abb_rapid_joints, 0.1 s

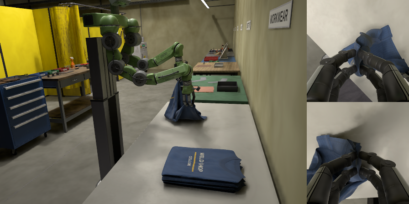R joints -12 6 43 56 147 121 -99, 566 -57 970, 9 16 -98, -31 -93 -18, 0, tips 18 -7 147, 18 8 148, -18 9 147, -18 -7 148. L joints -1 -30 89 62 113 155 -104, 463 196 1094, 8 1 -100, 79 -62 6, 0, tips 17 6 148, 18 -10 149, -18 -7 148, -18 10 148. Torso joints 838. Base. Camera 764 -1614 1448, -27 92 -28, 96 27 -5
T_ROB_R: MoveAbsJ [-12.1,6.0,43.1,56.0,146.7,121.1,-99.3], vmax, fine, tool0;
T_ROB_R: g_MoveTo 0.0;
T_ROB_R: Set_thumb [18.3,-7.1,146.7];
T_ROB_R: Set_index [18.4,8.3,147.7];
T_ROB_R: Set_middle [-18.4,9.1,147.5];
T_ROB_R: Set_ring [-18.4,-7.5,147.6];
T_ROB_L: MoveAbsJ [-0.5,-30.4,88.8,61.9,113.5,155.0,-103.8], vmax, fine, tool0;
T_ROB_L: g_MoveTo 0.2;
T_ROB_L: Set_thumb [17.0,6.2,147.8];
T_ROB_L: Set_index [18.4,-10.0,148.7];
T_ROB_L: Set_middle [-18.4,-6.9,147.9];
T_ROB_L: Set_ring [-18.4,9.6,148.0];
Set_torso [838.3];
Set_base [0.0,0.0,0.0];

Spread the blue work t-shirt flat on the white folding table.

T_ROB_R: MoveAbsJ [-10.0,0.8,48.6,60.3,142.6,127.0,-98.5], vmax, fine, tool0;
T_ROB_R: Set_thumb [18.5,18.8,131.8];
T_ROB_R: Set_index [18.4,-30.4,121.9];
T_ROB_R: Set_middle [-18.4,-27.6,122.9];
T_ROB_R: Set_ring [-18.4,30.2,122.0];
T_ROB_L: MoveAbsJ [1.0,-31.9,89.7,64.3,113.1,155.7,-102.3], vmax, fine, tool0;
T_ROB_L: g_MoveTo 0.0;
T_ROB_L: Set_thumb [18.5,-22.0,130.0];
T_ROB_L: Set_index [18.4,31.3,121.5];
T_ROB_L: Set_middle [-18.4,31.5,121.4];
T_ROB_L: Set_ring [-18.4,-29.1,122.3];
Set_base [0.0,-0.2,0.0];
